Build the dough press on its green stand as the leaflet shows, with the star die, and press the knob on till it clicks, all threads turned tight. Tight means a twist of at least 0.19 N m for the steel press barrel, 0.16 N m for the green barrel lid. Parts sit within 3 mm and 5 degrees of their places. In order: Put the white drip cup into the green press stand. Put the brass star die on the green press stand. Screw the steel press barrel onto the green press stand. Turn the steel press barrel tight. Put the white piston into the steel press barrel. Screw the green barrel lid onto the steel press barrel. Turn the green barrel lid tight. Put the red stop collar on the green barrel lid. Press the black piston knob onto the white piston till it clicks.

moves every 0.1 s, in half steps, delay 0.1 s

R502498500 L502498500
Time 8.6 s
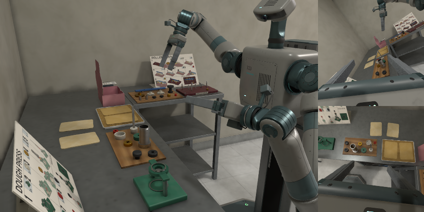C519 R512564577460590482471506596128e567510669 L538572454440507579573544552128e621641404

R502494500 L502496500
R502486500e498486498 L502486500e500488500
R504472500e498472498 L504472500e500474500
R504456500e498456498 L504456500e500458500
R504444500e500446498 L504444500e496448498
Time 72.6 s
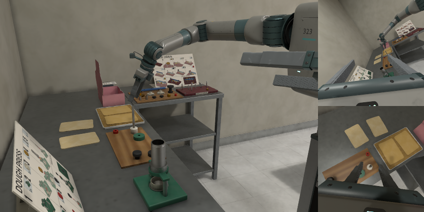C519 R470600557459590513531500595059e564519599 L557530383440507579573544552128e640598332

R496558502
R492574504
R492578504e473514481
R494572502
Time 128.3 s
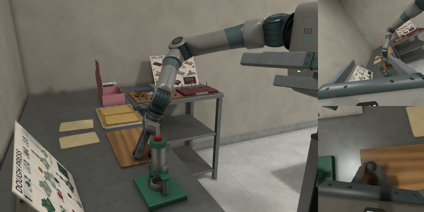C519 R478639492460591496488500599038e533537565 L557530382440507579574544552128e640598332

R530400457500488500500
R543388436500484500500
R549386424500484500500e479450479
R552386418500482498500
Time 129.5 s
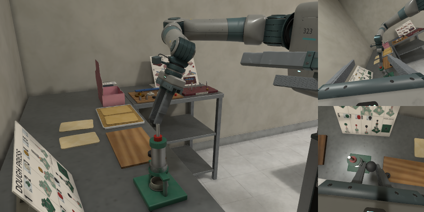C519 R500588458462591485462500592038e524515553 L557530382440507579573544552128e640598332

R554408418500482500500
R543446436500482500500
R530484455500484500500
R517506479
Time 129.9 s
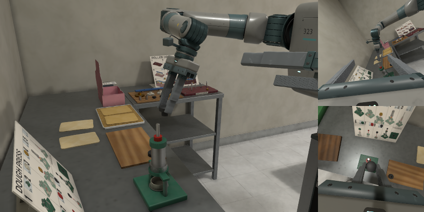C519 R508575444464591481452499588038e520505541 L557530382440507579573544552128e640598332

R508508492
hold
R502500502
hold
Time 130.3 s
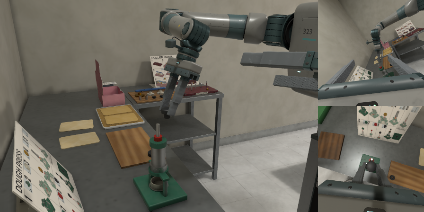C519 R509576443465591480450500586038e519506540 L557530382440507579573544552128e640598332

hold
hold
hold
R500500504
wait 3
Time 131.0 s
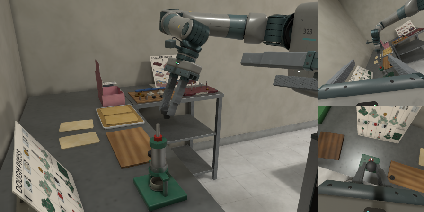C519 R509576443465591480450500587038e519506540 L557530382440507579573544552128e640598332

hold
R486500491
R469504483
R459504476
R463506478
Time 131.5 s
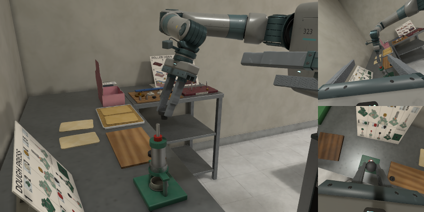C519 R505577441465592480450500587038e519507538 L557530382440507579573544552128e640598332

R477508485
R490512494
R498516498
R502518500
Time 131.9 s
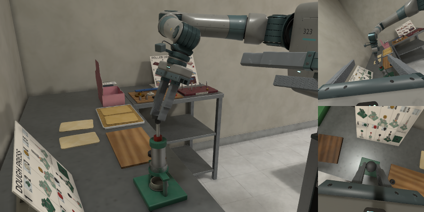C519 R501579439465591480450499587038e518508537 L557530382440507579573544552128e640598332

R502522502
R502524502
R502518502
hold
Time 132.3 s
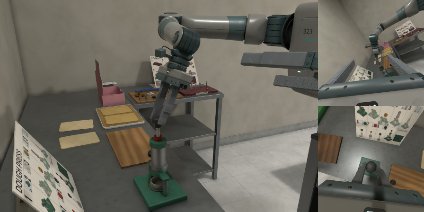C519 R501583439465591480450499587038e518511537 L557530382440507579573544552128e640598332

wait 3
R502508500
R502514502
R502520502
R502526502
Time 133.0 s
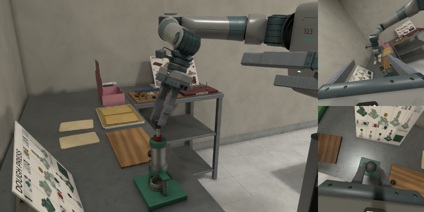C519 R501583439464591480450499587038e518511537 L557529382440507579573544552128e640598332

R502530502
R502534502
R502534502
hold
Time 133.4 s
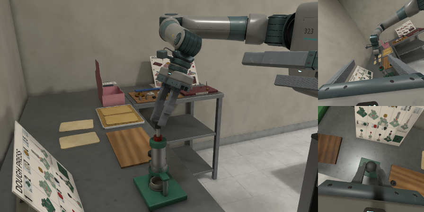C519 R501583439463590480450499587038e518511536 L558529382440507579573544552128e640598332

R502534502
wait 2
R502520502
R502504502
R502488502
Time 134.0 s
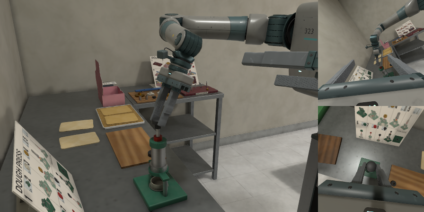C519 R501583439463590480450499587038e518511536 L557530382440507579573544552128e640598332

R504472502
R504458502
R506452502
R506464502
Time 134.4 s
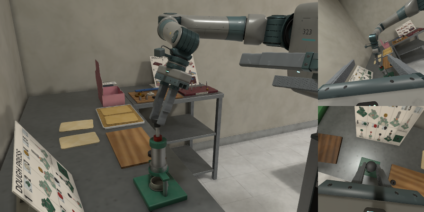C519 R501579439465591480450500587038e518508537 L557530382440507579574543552128e640598332

hold
R502492500
hold
hold
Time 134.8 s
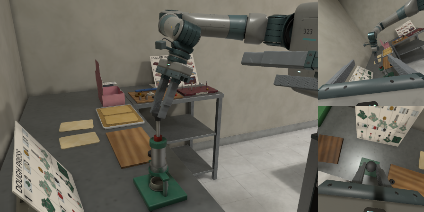C519 R501576439465591480450499587038e518507537 L557529382440507579573544552128e640598332

hold
R504510502
R504524502
R502534502
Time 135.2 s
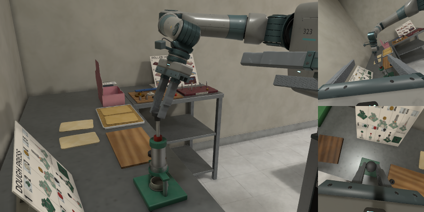C519 R501577439465591480450499587038e518508537 L557529382440507579573544552128e640598332

R502532500e498514498
R502526500
R502518500
R504510502
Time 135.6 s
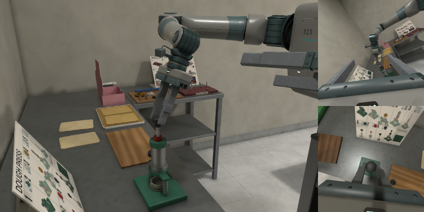C519 R501583439465591480450500587038e518510536 L557530382440507579574543552128e639598332

hold
hold
R502504502
hold
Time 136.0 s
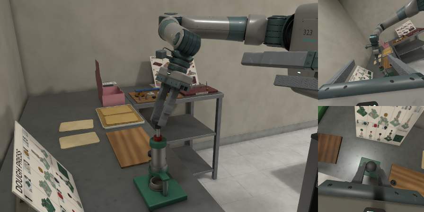C519 R502583439464591480450499587038e518510537 L557530382440507579573544552128e639598332

hold
R502504502500500498522
hold
hold
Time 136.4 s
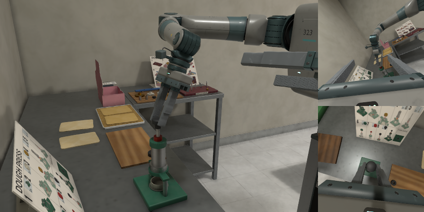C519 R501583439465591480450499587052e518511536 L557530382440507579573544552128e639599332

hold
R504486502
R504464500
R504434502
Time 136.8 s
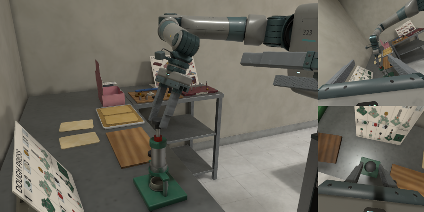C519 R501583439465592480450500587060e518510537 L557530382440507579573544552128e639598332

R508402504
R512380507
R516370507
R514382507
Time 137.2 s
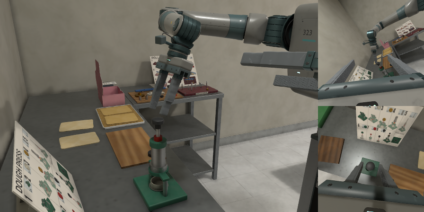C519 R502567440465591480450500587060e520500538 L557530382440507579573544552128e639598332

R512406507
R508438506e506464498
R506466504e504476500
R504486502
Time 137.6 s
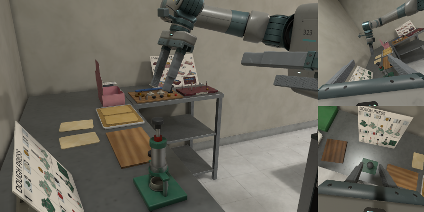C519 R504553440465592480450500587060e521493539 L557530382440507579573544552128e640598332

hold
hold
hold
hold
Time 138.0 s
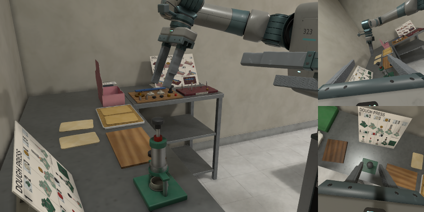C519 R504552440465592480450500587060e521492539 L557530382440507579573544552128e640598332

hold
hold
hold
hold
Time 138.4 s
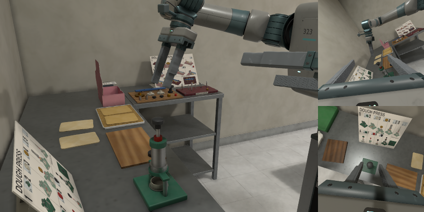C519 R504552440465592480450500587060e521492539 L557530382440507579573544552128e640598332

hold
hold
hold
hold
